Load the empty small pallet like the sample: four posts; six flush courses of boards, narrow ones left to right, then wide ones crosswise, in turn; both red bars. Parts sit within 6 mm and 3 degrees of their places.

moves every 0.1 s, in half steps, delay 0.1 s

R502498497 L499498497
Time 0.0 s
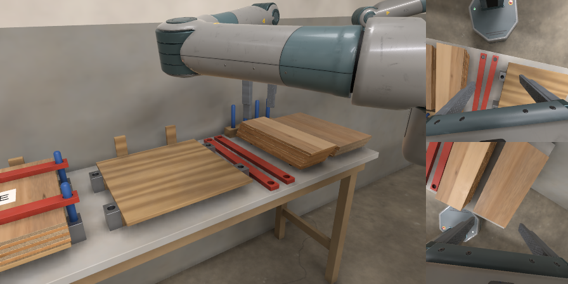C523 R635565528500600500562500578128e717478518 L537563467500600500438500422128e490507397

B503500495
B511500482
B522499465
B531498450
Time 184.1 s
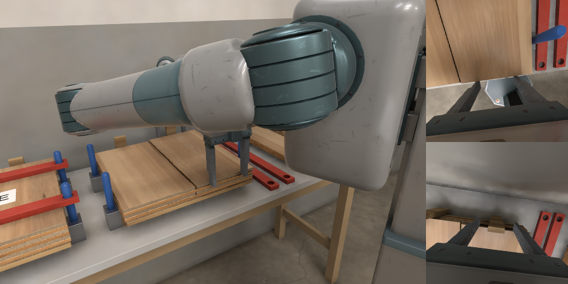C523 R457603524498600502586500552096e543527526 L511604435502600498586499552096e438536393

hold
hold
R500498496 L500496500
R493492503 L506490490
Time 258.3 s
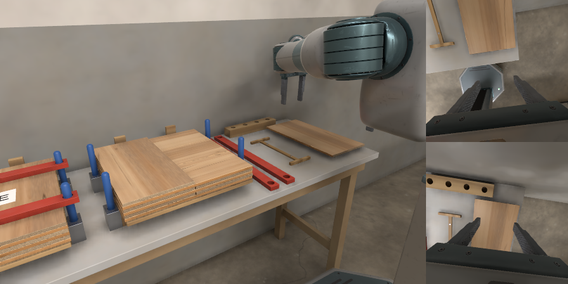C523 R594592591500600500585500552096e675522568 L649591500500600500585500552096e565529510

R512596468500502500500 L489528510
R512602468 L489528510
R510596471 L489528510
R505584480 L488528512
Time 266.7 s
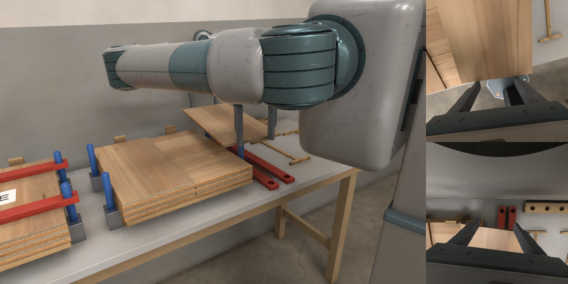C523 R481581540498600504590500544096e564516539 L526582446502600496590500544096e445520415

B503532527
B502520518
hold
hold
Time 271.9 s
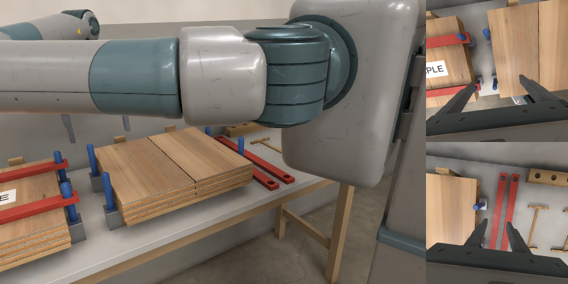C523 R514582518500600500587500549054e595517543 L422564429501600500585499552128e418509345

L415482494e501484503
L440486495
L469492498501502503500
L487494499
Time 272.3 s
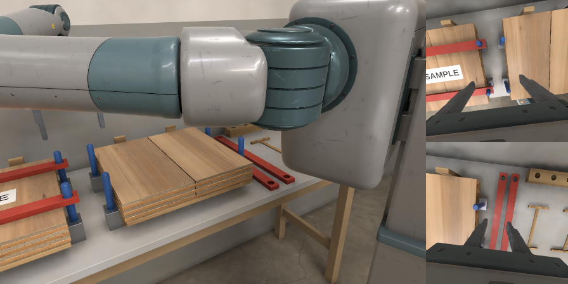C523 R514582518500600500587500549054e595517543 L409562428501600500585499552128e418507345

hold
L501498498
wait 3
L503498499
L504498500
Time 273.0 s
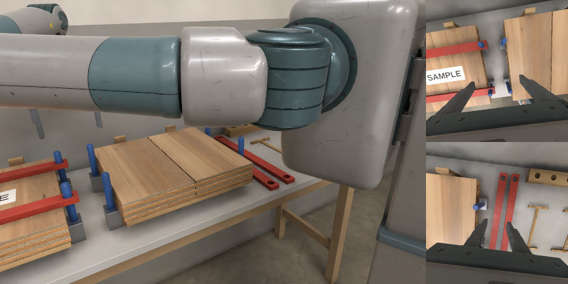C523 R514582518500600500587500549054e595517543 L409562428500600500586500552128e418507345

hold
hold
hold
R506510490
R513526482
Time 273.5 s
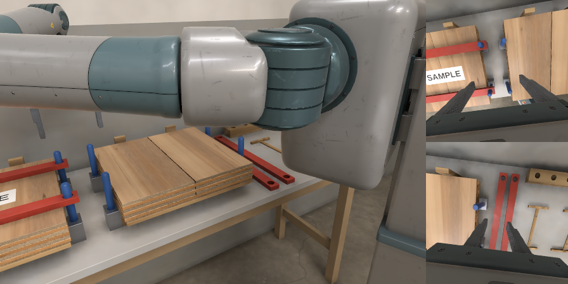C523 R514582518500600500587500549054e595518543 L409561429500600500586500552128e418507345

R522552467
R528572456e507528497
R532594449
R530608453
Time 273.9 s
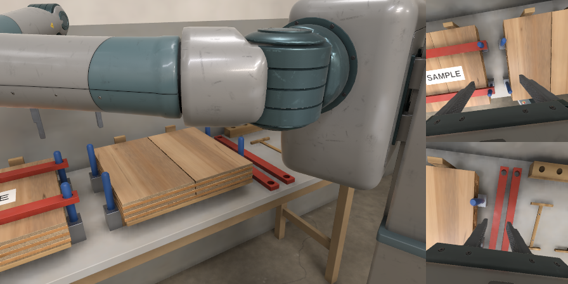C523 R518591512500600500587500549054e597522542 L409561429500600500586500552128e418507345

R523620465
R512620479500502500500
R506606490
R503586495
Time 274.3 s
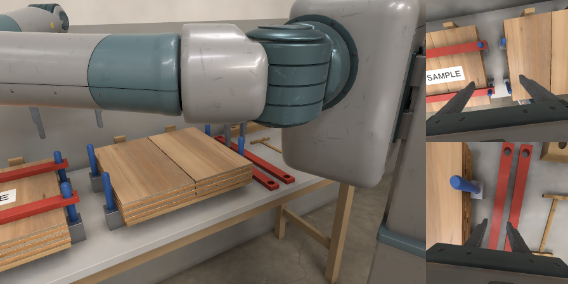C523 R521612507500600500587500548054e597533541 L409562429500600500586500552128e418507345

R502564497
R501546498
R500526500
hold
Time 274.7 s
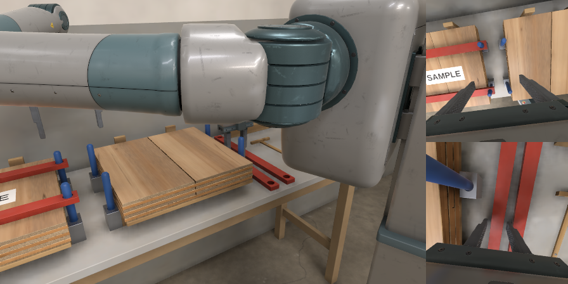C523 R521624506500600500588500548054e597537540 L409561429500600500586500552128e418507345

hold
hold
R503498499500500500460
R503498499500500500460
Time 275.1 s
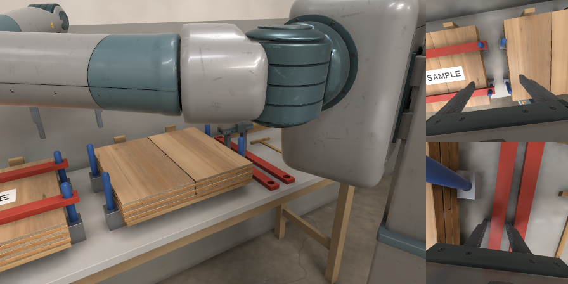C523 R521625507500600500588500548052e597538540 L409561429500600500586500552128e418507345

R501498498500500500463
hold
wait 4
R501482498
R501464498
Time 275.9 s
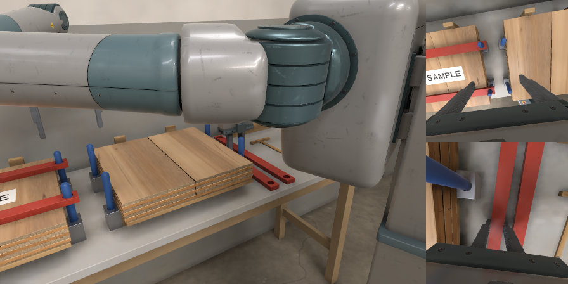C523 R521624506500600500588500548036e597537540 L409562429500600500586500552128e418507345

R501430498
R501402498e501452510
R501380498e500440512
R501368498
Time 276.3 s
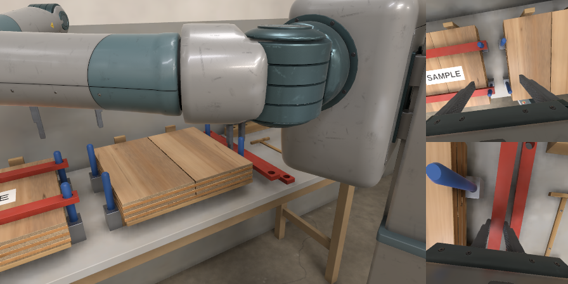C523 R521610507500600500588500548036e598530541 L409561429500600500586500552128e418506345

R501364498
R499366497
R490386482500510500500
R480410467500520500500
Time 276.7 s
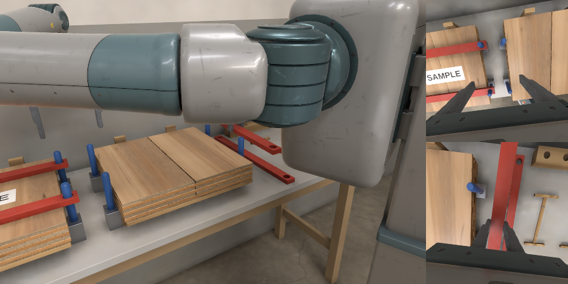C523 R521587506500600500588500547036e597520543 L409561429500600500586500552128e418507345

R468444448500532500500
R460472439500540500500e423488496
R457490432500544500500e416496492
R455496431500546500500e413500490 Le499506506
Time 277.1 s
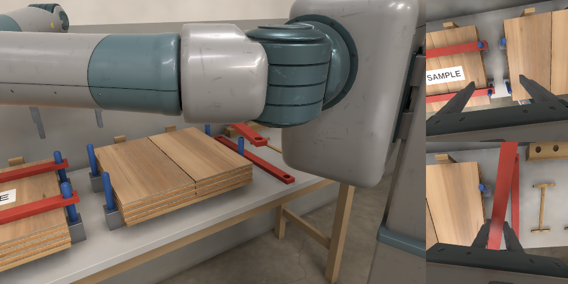C523 R514580497500600501597500526036e585517542 L409562429500600500586500552128e418506345

R456498430500546500500e411508485
R456500430500546500500e412510483
R455498431499544502500e416504480
R455500431499544502500
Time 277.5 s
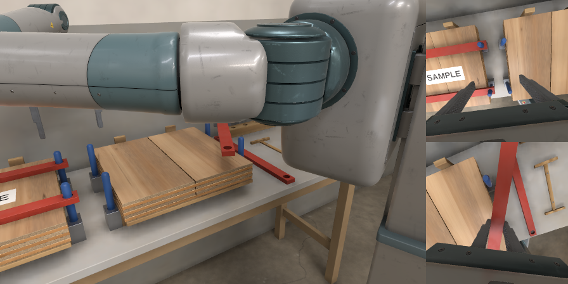C523 R506580485500600501600500498036e570518539 L409562429500600500586500552128e418507345

R455498431499544502500
R456498430500546500500
R458498431500546500500
R458498431500546500500
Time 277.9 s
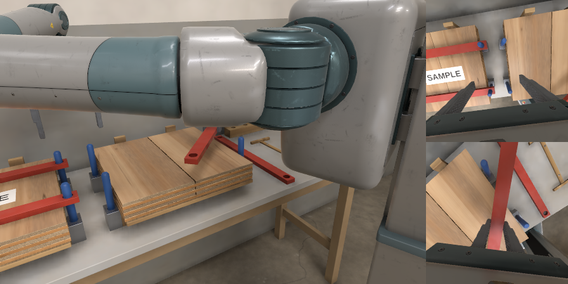C523 R498581473501600501595500470036e555519534 L409561429500600500586500552128e418507345

R457498432499546502500
R457498432499544502500
R457500432499544502500
R457498432499544502500
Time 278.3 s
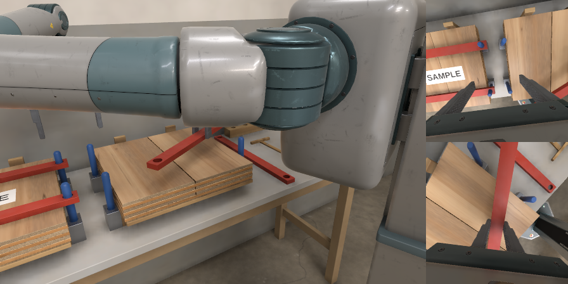C523 R490581461500600500584500445036e541520527 L409562429500600500586500552128e418507345

R457498432500546500500
R457498432500546500500
R459500436500544500500 L503498499
R463500441499538502500
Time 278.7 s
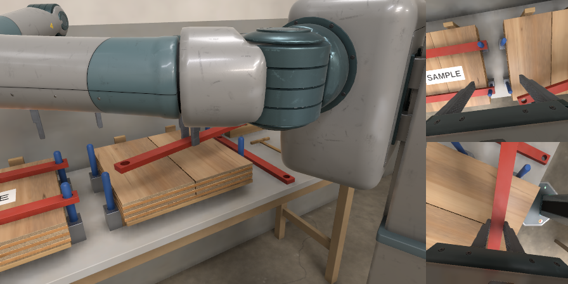C523 R482581449501600500565500424036e529520518 L409562429500600500586500552128e418507345

R472498453499530502500
R481496465499522502500
R491496480
hold
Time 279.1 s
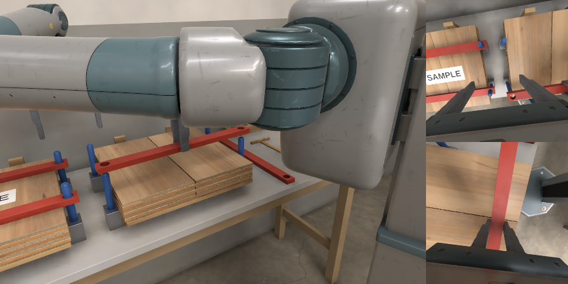C523 R477581442501600500553500415036e523521513 L409562428500600500586500552128e418507345

hold
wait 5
R503498502
R505498503
R505498503
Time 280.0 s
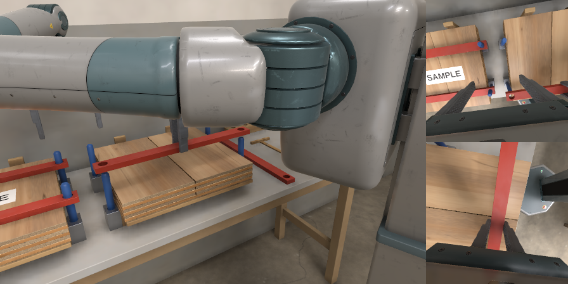C523 R477581442500600500552500415036e523521513 L409562428500600500586500552128e418507345

hold
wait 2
R502504501500502500500
R501512503
R501518503
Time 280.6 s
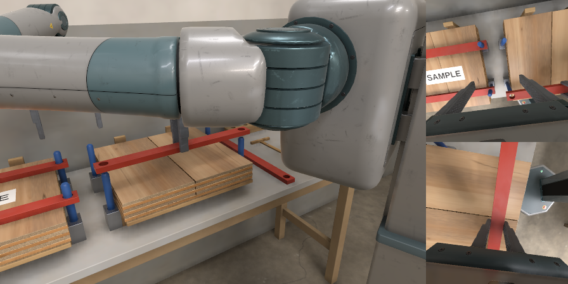C523 R477582442500600500552499415036e523522513 L409562428500600500586500552128e418507345

R502518501
R503516499
R503514499
R503510499
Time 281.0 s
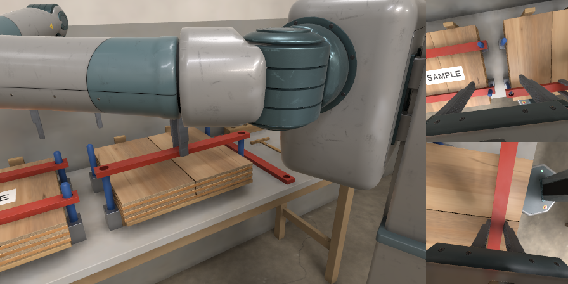C523 R477585443501600500552499414036e524524513 L409562428500600500586500552128e418507345

hold
hold
hold
R504506500
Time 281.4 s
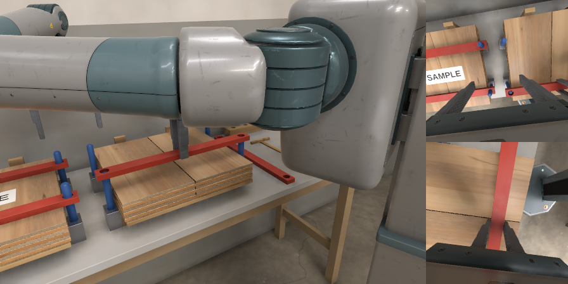C523 R477586443501600500552499414036e524525513 L409562428500600500586500552128e418507345

R504518500
R504530500
R502538501
R502538501
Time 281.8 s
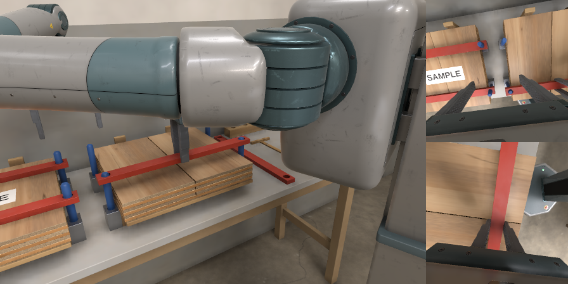C523 R477591443501600500552499414036e524528513 L409562428500600500586500552128e418507345

R503532499
R503524499501500503500
R502516501
R502510501
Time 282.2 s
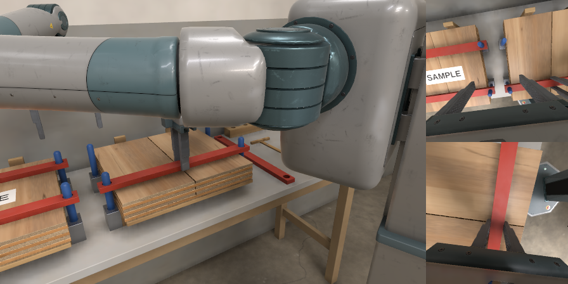C523 R477597443500600500552500414036e525531513 L409562428500600500586500552128e418507345

R502502501500500500500
hold
R503498499
hold
R503500499500500500525
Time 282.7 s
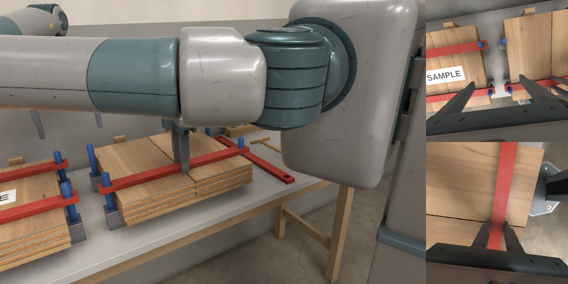C523 R477597443500600500552500414036e525531513 L409562428500600500586500552128e418507345

hold
hold
hold
R503496499
R503482499
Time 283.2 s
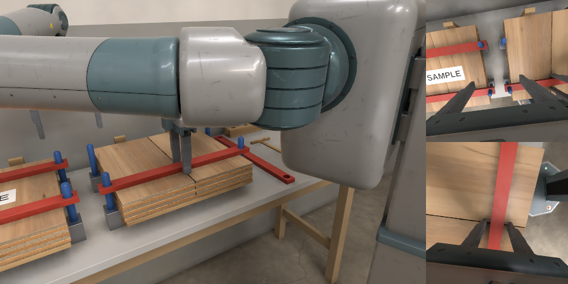C523 R477597443500600500552500414061e525531513 L409562428500600500586500552128e418507345

R503462499
R502432501e495454504
R506410506500498500496
R519416527500486500500
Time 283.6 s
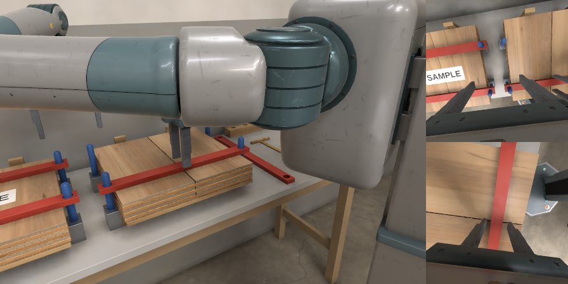C523 R477588443500600500552500415057e524525513 L409562429500600500586500552128e418507345

R536442554500472500500
R548472575500460500500
R554488586500456500500
R556498587501454498500
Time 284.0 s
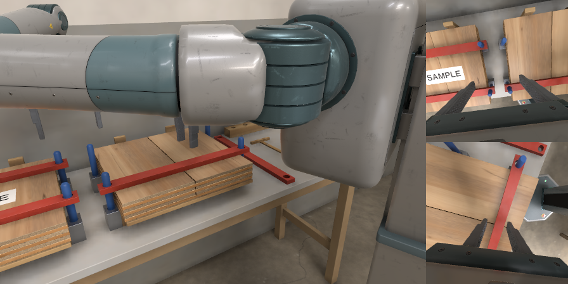C523 R484580454499600500568500427057e534520522 L409562429500600500586500552128e418507345

R554500586501454498500
R554500586501454498500
R555500584500454500500
R554500586500454500500
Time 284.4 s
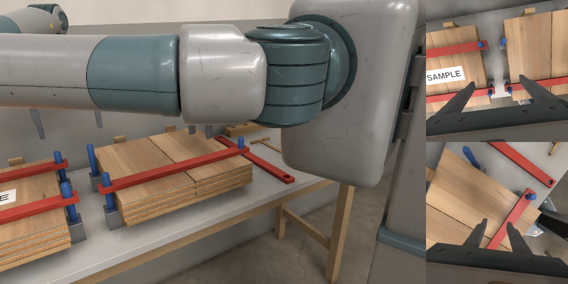C523 R493581469500600500586500449057e550519532 L409562428500600500586500552128e418507345

R554500586500454500500
R554500586500454500500
R552500585501454498500e595494531
R552500585501454498500e591490526
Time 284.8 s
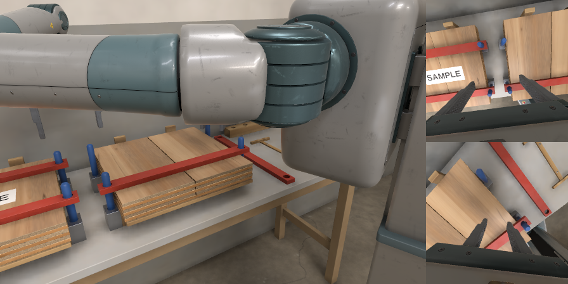C523 R502581484500600499597500475057e567519539 L409562429500600500586500552128e418507345

R552500585501454498500e593490523
R555500584500454500500
R555498584500454500500
R555500584502454501500
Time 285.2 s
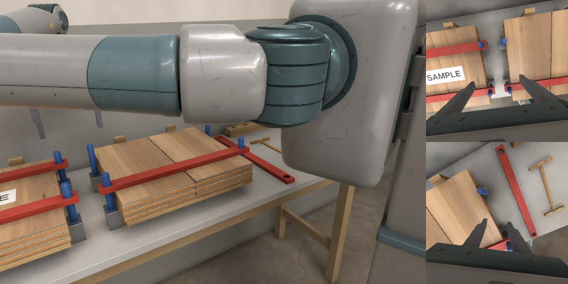C523 R511581499500600499600500502057e585518542 L409561429500600500586500552128e418507345

R552500585502454501500
R552500585502454501500
R552500585501454498500
R550500581501456498500
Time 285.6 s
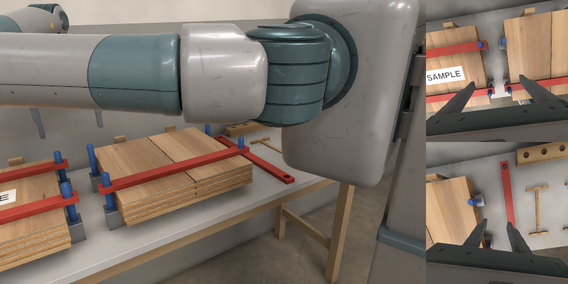C523 R520581514499600499595501530057e601517543 L409562429500600500586500552128e418507345

R545500573501458498500
R538500557500468500500
R528498540502476501500
R516498521
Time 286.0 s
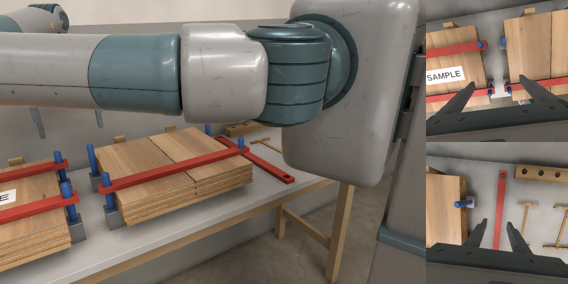C523 R527582526500600499587501549057e611517542 L409562429500600500586500552128e418507345

hold
hold
hold
hold
hold
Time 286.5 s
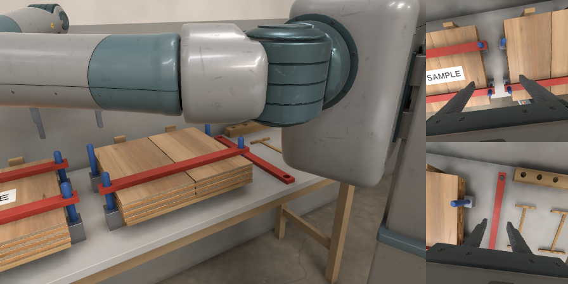C523 R528582527500600500586500551057e612517542 L409562429500600500586500552128e418507345

hold
hold
hold
R498498496
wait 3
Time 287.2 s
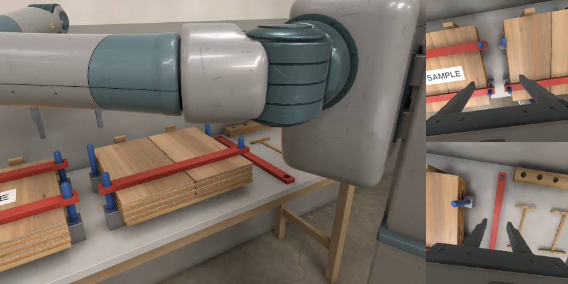C523 R528582527500600500586500551057e612517542 L409562429500600500586500552128e418507345

hold
R506508490
R511524478e498506499
R520550466e504514498
R527574455e511524497
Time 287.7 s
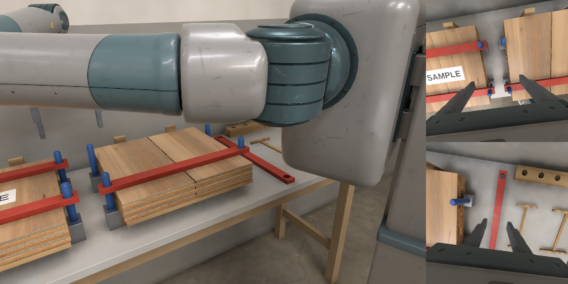C523 R529586524500600500586500551057e612518542 L409562429500600500586500552128e418507345

R530596450e508536495
R529608452
R520616466
R512618477500498500500
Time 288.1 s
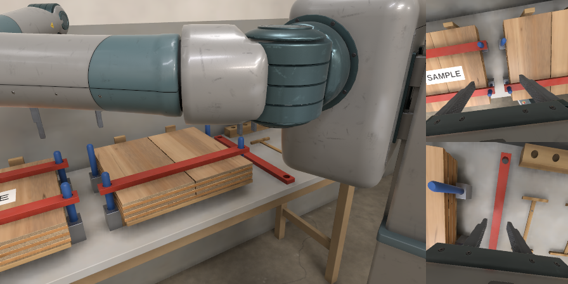C523 R534604516500600500586500552057e614525541 L409561429500600500586500552128e418507345

R506606490
R501586494
R501564498
R501546498
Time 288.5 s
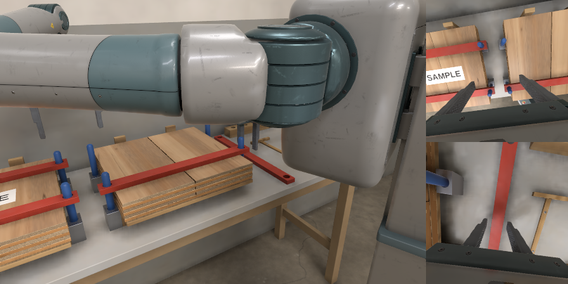C523 R534621515500600500585500552057e612532540 L409562429500600500586500552128e418507345

R501528498
hold
hold
hold
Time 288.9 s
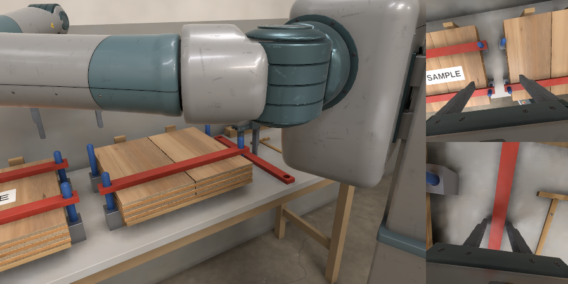C523 R534625515500600500585500552057e612534540 L409562429500600500586500552128e418507345

R501496498500500500460
R501496498500500500460
R501498498500500500460
R501498498500500500490
R501498498500500500490
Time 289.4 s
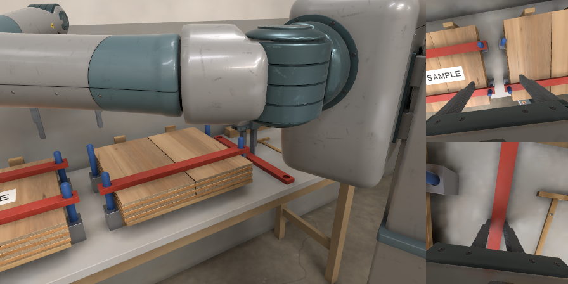C523 R534625515500600500585500552036e612534540 L409562429500600500586500552128e418507345

R501498498500500500490
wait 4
R501482498
R501462498
R501428498
R501400498e503456507
R499376497e507444509
